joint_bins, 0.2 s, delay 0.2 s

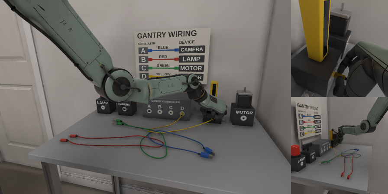R joints 36 29 59 -20 -48 68, 666 -449 37, 43 2 -90, 6 -100 1, 1, tips 20 40 129, 25 68 132, 8 54 75, -14 51 68. Torso joints 726. Base. Camera -196 -396 398, 90 31 -29, 32 -95 -3

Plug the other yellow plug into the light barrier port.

129 125 132 129 127 127 26 129 122 130 128 134 127 128 127 132 128 126 131 128 128 128 128
